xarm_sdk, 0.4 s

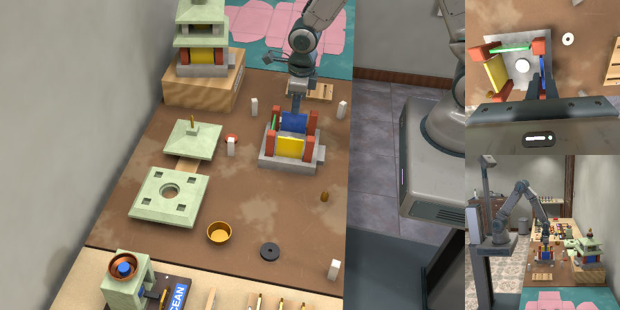R 453 -58 124, 0 0 -100, 5 -100 0, 9. Base. Camera 383 860 873, 18 -67 -72, -96 -26 0
arm.set_servo_cartesian([452.6, -57.7, 124.0, 180.0, 0.3, 2.6])
arm.set_gripper_position(73)
base.move(0.0, 0.0, 0.0)

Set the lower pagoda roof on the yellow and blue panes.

arm.set_servo_cartesian([452.8, -57.6, 141.1, 180.0, 0.4, 2.6])
arm.set_gripper_position(75)
base.move(-0.1, 0.0, 0.0)
